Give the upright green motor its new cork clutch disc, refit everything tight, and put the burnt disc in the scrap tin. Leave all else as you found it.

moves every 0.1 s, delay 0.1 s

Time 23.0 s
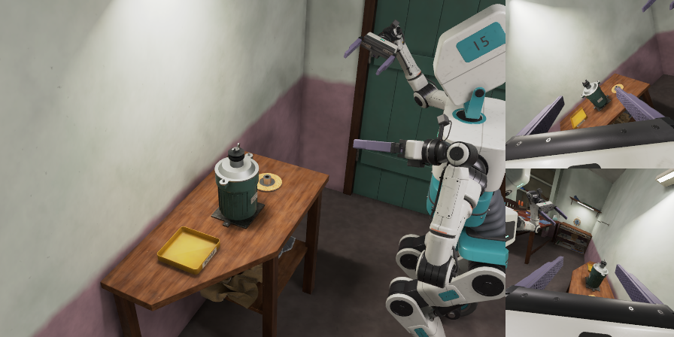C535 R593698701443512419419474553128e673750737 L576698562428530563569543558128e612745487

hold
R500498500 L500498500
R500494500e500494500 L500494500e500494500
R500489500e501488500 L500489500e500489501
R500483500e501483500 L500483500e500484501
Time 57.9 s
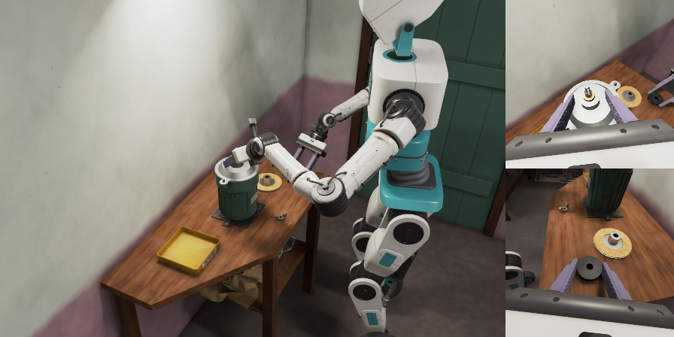C535 R533809672450568447427500568058e630734737 L478754624461567564585500552074e545711519

hold
L500500500500500500460
L500500500500500500460
L500500500500500500490
L500500500500500500490
R500495500 L500495500500500500490
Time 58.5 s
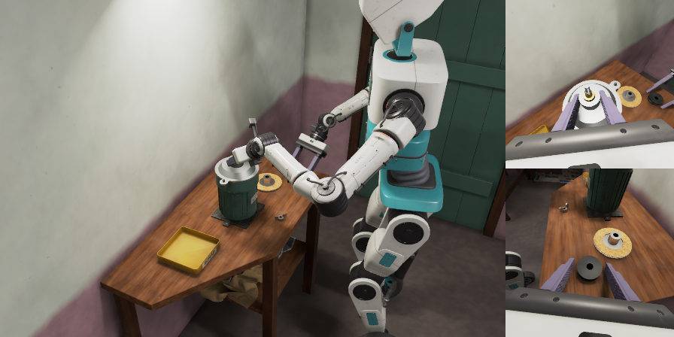C535 R533809672450568447427500568076e630734737 L477754624461567564585500552048e545711519

R500488500 L500488500
R500477500 L500476501
R500465499500499500500 L501467501
R498456498 L500462500
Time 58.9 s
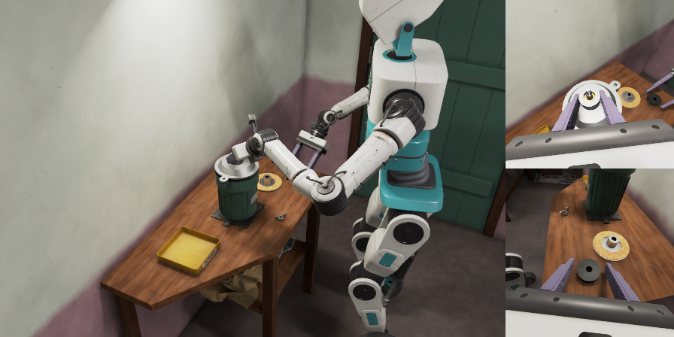C535 R533801672450568447427500568076e631731740 L478748624461567563585500552048e544708518

R496452496499499500500 L500462500
R494449495499498500500 L500462500
R494448494 L500463499
R493448493499498501500 L503469489
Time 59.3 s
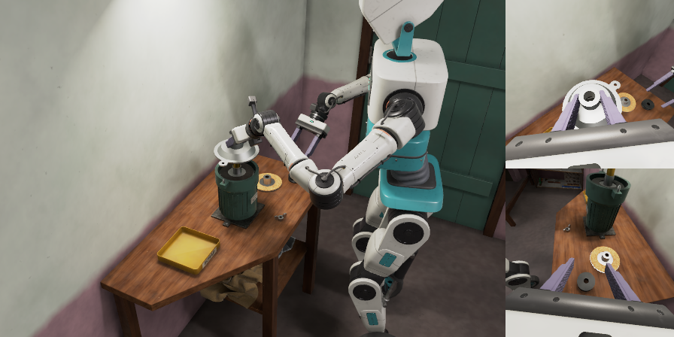C535 R531782671451568445426500567076e630727744 L478733624461567563585500552048e542704518

R491449491 L508481473500499500500
R486451487499498500500 L511494459500498500500
R480455482499498500500 L513506453501498500500
R474462478499498501500 L513513452
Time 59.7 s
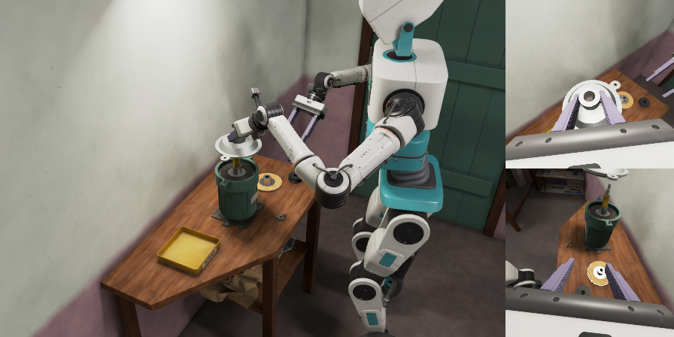C535 R527760667452567444424500565076e622724746 L481725614460567563584500554048e547698510

R469471473500498501500 L513515451500498500500
R464480469500498501500 L513518453
R461488467499498501500 L512524456499498500500
R460494466 L510532461500497500500
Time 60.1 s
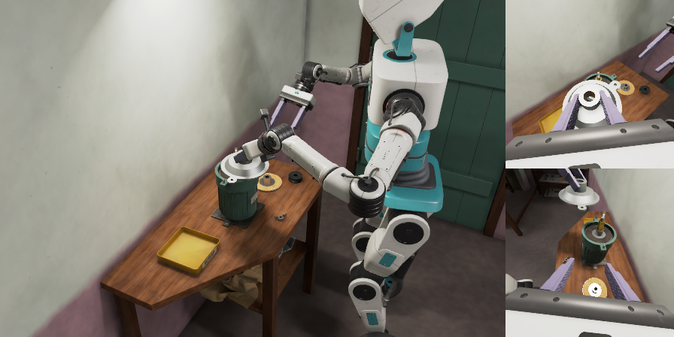C535 R511746653453566442422500562076e595731734 L487733590458566562583500556048e570689493

R460497466499499501500 L509540469500498500500
R461498466 L506545477499498500500
R460499466500499501500 L503549485499497500500
R462503468500499501500 L502551492
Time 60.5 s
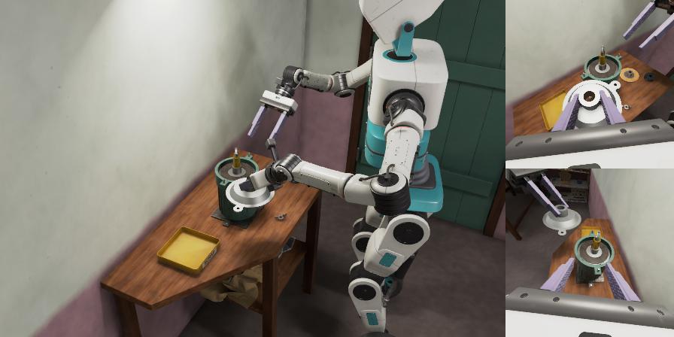C535 R496744640454566440421500561076e581731723 L490748578456566560581500559048e576686491

R467508471499499501500 L501552497500498500500
R475515476 L501552499500498499500e490521507
R482520482 L501551500500498499500
R487521487 L499549500500498500500
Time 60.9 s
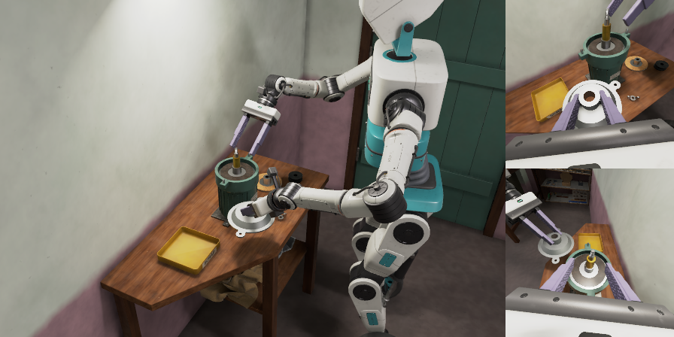C535 R482748626456565439419500559076e569729709 L491772576455567559579500561048e573694493

R491518490 L501549499500498500500
R495513493 L500543499
L500535499
R500501500 L500525499
